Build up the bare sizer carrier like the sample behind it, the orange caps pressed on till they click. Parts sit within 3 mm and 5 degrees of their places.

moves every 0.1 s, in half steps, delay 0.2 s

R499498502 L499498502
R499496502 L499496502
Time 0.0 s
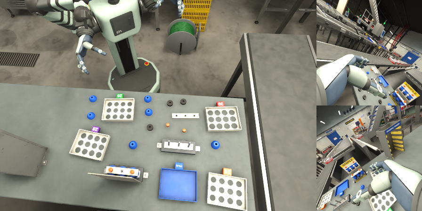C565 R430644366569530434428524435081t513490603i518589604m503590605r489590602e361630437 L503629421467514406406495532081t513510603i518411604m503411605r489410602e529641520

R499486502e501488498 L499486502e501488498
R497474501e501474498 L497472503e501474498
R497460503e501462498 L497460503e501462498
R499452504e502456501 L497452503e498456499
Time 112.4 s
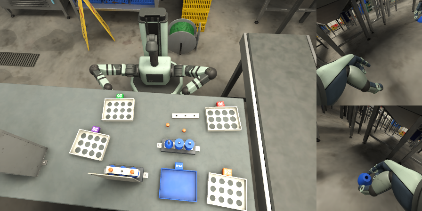C565 R413864411542591503506500400023t512515604i512563605m506537556r491535549e352814491 L499864406460591514533500594039t512496605i513426606m505463562r492466555e584794454

B496502490
hold
hold
hold
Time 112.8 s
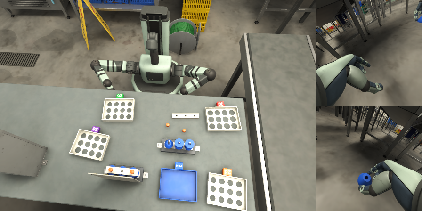C565 R410864415542591501503500400023t512515604i512563605m506537556r491535549e353814498 L496864408460591516536500593039t512496605i513426606m505463562r492466555e583794452

hold
hold
R500492500e500492500 L500492500e500494500
R500484500e500484500 L500484500e500486498
R500476502e500478500 L500476500e500478498
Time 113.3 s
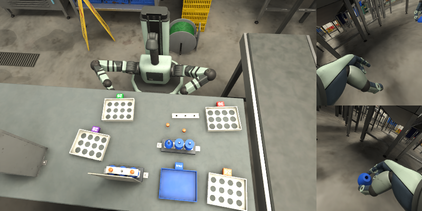C565 R410863415542591501503500400023t512515604i512563605m506537556r491535549e353814498 L496863408460590515536500593039t512496605i513426606m505463562r492466555e583794452

R500472502e500472500 L500472502e500472498
R500464500e500464498 L500464502e500464500
R500456500e500458498 L500458500e500458500
R500452502e500454500 L500452500e500456502
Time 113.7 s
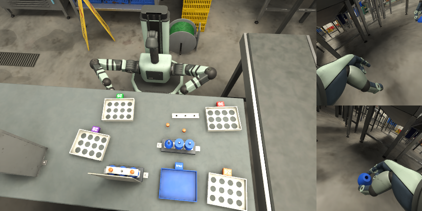C565 R410858415542591501503500400023t512515604i512563605m506537556r491535549e353808498 L496858408460591515536500593039t512496605i513426606m505463562r492466555e583788452

R500444502e502452500 L500446500e500452504
R500448500t499506500i501494500r500499501e502454500 L502448502e500454504
R500454500e500456498 L500456500e500456500
R502460500e500458498 L500460500e500460498
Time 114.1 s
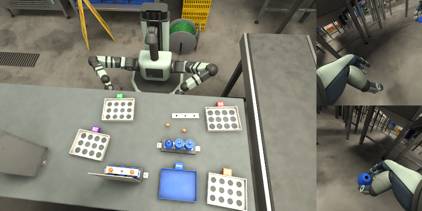C565 R410847415542591501503500400023t512515604i512563605m506537556r491535549e353798498 L496847408460591515536500593039t512496605i513426606m505463562r492466555e583778453

R500458502e500458500 L500458500e500460498
R500456502e500456500 L500456502e500458500
R500456502e500456500 L500456502e500458500
R500458500e500458498 L500458502e500458498
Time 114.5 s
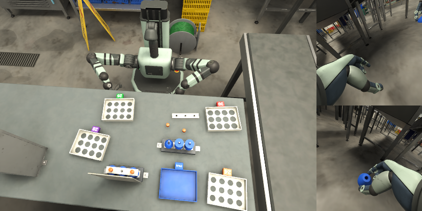C565 R410838415542591501503500400023t511515605i512563606m506537556r491535550e353789498 L496838408460591515536500593039t512496605i513426606m505463562r492466555e583769453

R500456500e500456498 L500456500e500456498
R500454500t502506499e500454498 L500456500e500456500
R500456502e500456500 L502456500e500458500
R500458502e500458500 L502458502e500458498
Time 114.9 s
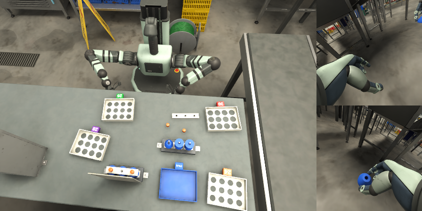C565 R410829415542591501503500400023t511515605i512563606m506537556r491535550e353780498 L496829408460591515536500593039t512496605i513426606m505463562r492466555e583760453

R502456502e500456498 L500456502e500456498
R502452500e500454498 L500454502e498456500
R500454500e502456500 L500456500e498458500
R500460502e500460500 L500460500e500462498
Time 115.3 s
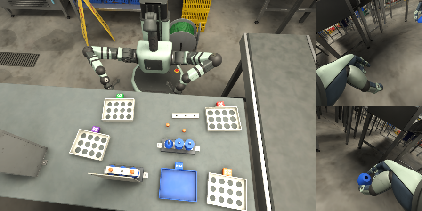C565 R410818415542591501503500400023t512515605i512563606m506537556r491535550e353771498 L496818408460591515536500593039t512496605i513426606m505463562r492466555e583750453

R500460502e500458500 L500458502e500460498
R500458502e500458500 L502458502e500458498
R500454500e500454498 L502456502e500456498
R500454500e500454498 L500456500e498456498
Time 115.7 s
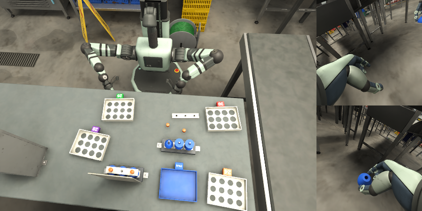C565 R410811415542591501503500400023t512515605i512563606m506537556r491535550e353762498 L496811408460591515536500593039t512496605i513426606m505463562r492466555e583742453

R500456500e500454500 L500456500e498456498
R500458502e500456500 L500456502e500458498
R500454502e500454500 L500452502e500456500
R502454502e500456500 L500454502e498456500
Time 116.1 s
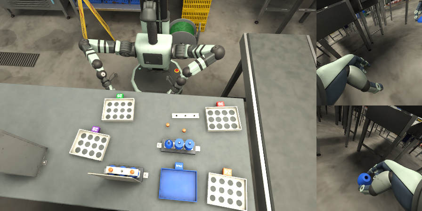C565 R410802415542591501503500400023t512515605i512563606m506537556r491535550e353752498 L496802408460591515536500593039t512496605i513426606m505463562r492466555e583732453

R502456502e500456498 L500458500e498458500
R500458502e500458498 L500460500e500460498
R500458502e500458500 L502458500e500460498
R500458502e500458498 L502458502e500458498
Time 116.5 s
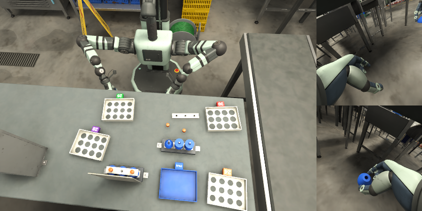C565 R410793415542591501503500400023t512515605i512563606m506537556r491535550e353744498 L496793408460591516536500593039t512496605i513426606m505463562r492466555e583723453

R500454502e500454498 L500456502e500456498
R500452500e500452498 L500454502e500454498
R500454500e500454498 L500456502e500456498
R500462502e500456498 L500460502e500458496
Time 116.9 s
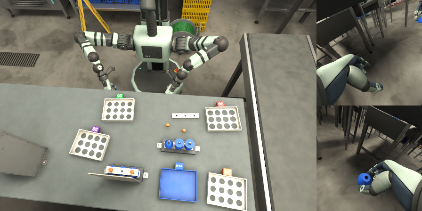C565 R410783415542591501503500400023t512515605i512563606m506537556r491535550e353734498 L496783408460591515536500593039t512496605i513426606m505463562r492466555e583714453

R500468502e500460498 L500468502e499462494
R502474502e500470498 L502476500e500472496
R502482502e500482498 L502484502e500482500
Re500490500 L500488502e500492500
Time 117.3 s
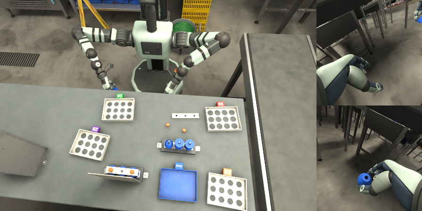C565 R410776415542591501503500400023t512515605i512563606m506537556r491535550e353726498 L496776408460590515536500593039t512496605i513426606m505463562r492466555e583706452

R500494502 L500494502e500498500
hold
hold
hold
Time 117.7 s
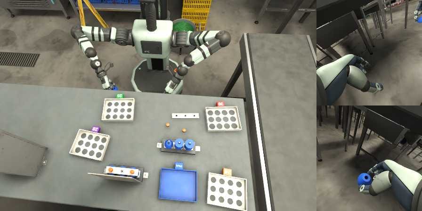C565 R410775415542591501503500400023t512515605i512563606m506537556r491534550e353725498 L496775408460591515536500593039t512496605i513426606m505463562r492466555e583705452

R500496502 L500496500
R500492502e500492498 L500490500e498492498
R500484502e500484498 L500484502e500484500
R500476502e500476498 L500476502e500478500
R500470502e500470498 L502472502e500472498
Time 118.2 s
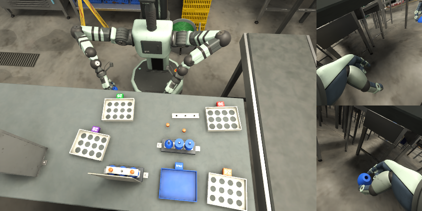C565 R410773415542591501503500400023t512515605i512563606m506537556r491535550e353724498 L496773408460590515536500593039t512496605i513426606m505463562r492466555e583703452

R500464500e500462498 L502464502e500464498
R500458500e500456498 L500458502e500458498
R502450502e502452500 L500452502e498454500
R502444502e502450500 L500444502e498452504
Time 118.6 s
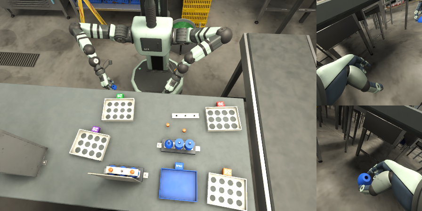C565 R410767415542591501503500400023t512515605i512563606m506537556r491535550e353717498 L496766408460590515536500593039t512496605i513426606m505463562r492466555e583696452

R500448502e502452500 L500448502e500454504
R500454502e500456500 L502456500e500458500
R500456502e500456500 L502456500e500458500
R500454502e500456498 L500454502e500458500
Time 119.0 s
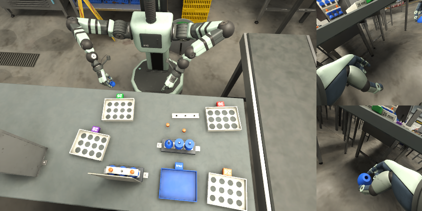C565 R410756415542591501503500400023t512515605i512563606m506537556r491535550e353707498 L496756408460591515536500593039t512496605i513426606m505463562r492466555e583686453

R500454502e500456498 L500454502e500458500
R502458502e500456498 L500458502e498458498
R502458502e500456498 L500458502e498458498
R500458502e500456498 L500458502e500458498
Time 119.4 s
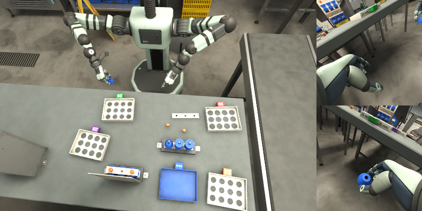C565 R410746415542591501503500400023t512515605i512563606m506537556r491535550e353698498 L496746408460591516536500593039t512496605i513426606m505463562r492466555e583677453

R500456502e500456498 L502456502e500458498
R500452502e500454498 L502454502e500456500
R500454502e500454498 L500456502e498456498
R500454502e502452498 L500454502e498456498
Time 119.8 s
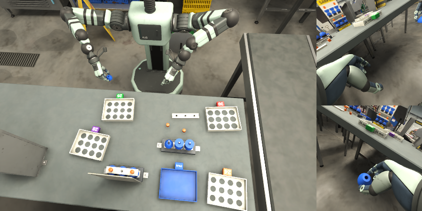C565 R410738415542591501503500400023t512515605i512563606m506537556r491534550e353689498 L496737408460591515536500593039t512496605i513426606m505463562r492466555e583668453

R500456502e500454498 L500456502e498456498
R502454502e500454498 L502454502e500456500
R502456502e500454498 L502456502e500456498
R500454502e500452498 L500454500e498456498
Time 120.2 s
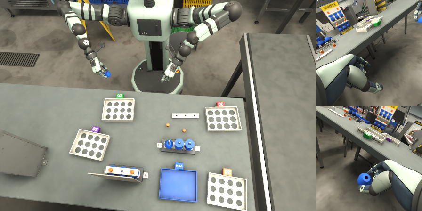C565 R410728415542591501503500400023t512515605i512563606m506537556r491535550e353679498 L496728408460591516536500593039t512496605i513426606m505463562r492466555e583659453

R500456502e500456498 L500458502e498458498
R500454502e500456498 L500456502e498458500
R500456502e500456498 L502456502e500458500
R500456502e500454498 L502456502e500458498
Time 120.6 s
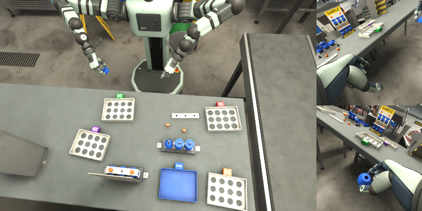C565 R410718415542591501503500400023t512515605i512563606m506537556r491535550e353670498 L496718408460591515536500593039t512496605i513426606m505463562r492466555e583649453

R502456502e500454498 L500456502e500456498
R502456502e500456498 L500456502e498458498
R500456502e500456498 L500456502e498458498
R500456502e500454500 L502456502e500456498
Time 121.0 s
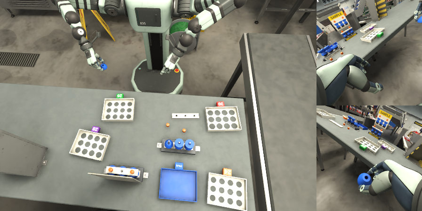C565 R410709415542591501503500400023t512515605i512563606m506537556r491535550e353661498 L496708408460591516536500593039t512496605i513426606m505463562r492466555e583640453

R500454502e500452498 L502454502e500456498
R502452502e502452498 L500454502e498454498
R502454502e502454498 L500454502e498456498
R500458502e500456500 L500456502e498458498
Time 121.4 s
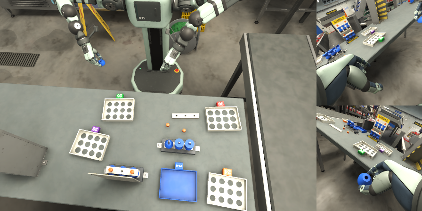C565 R410700415542591501503500400023t512515605i512563606m506537556r491535550e353651498 L496700408460591515536500593039t512496605i513426606m505463562r492466555e583631453

R500458502e500456500 L502458502e500458498
R500458502e500456498 L502460502e500458496
R502462504e500456498 L500464502e499460494
R502470504e500462498 L500470502e497466494
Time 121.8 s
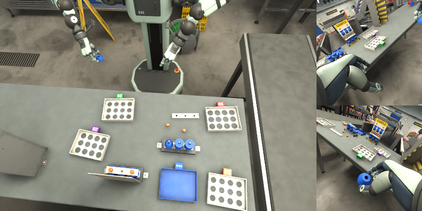C565 R410691415542591501503500400023t512515605i512563606m506537556r491535550e353642498 L496691408460591515536500593039t512496605i513426606m505463562r492466555e583622453

R500476502e500474498 L502478502e498474496
R500484502e500484498 L502484502e500486498
hold
hold
